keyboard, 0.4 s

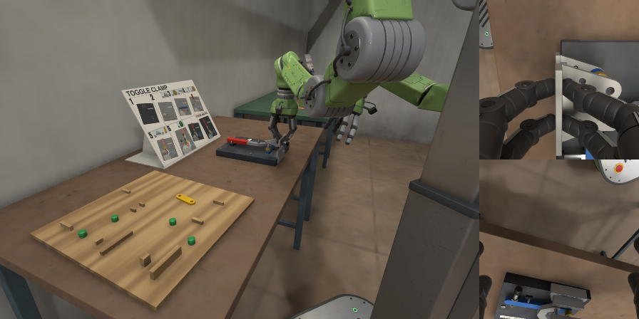R 370 280 930, -35 94 1, -2 0 -100, 126, tips 18 -74 147, 18 74 147, -18 74 147, -18 -74 147. L 160 295 907, -1 100 0, -91 -1 42, 0, tips 19 7 146, 18 -9 146, -18 -8 146, -18 8 146. Base. Camera 391, 0 39 92, 100 -1 0

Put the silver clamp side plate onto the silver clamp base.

L> f4 w1
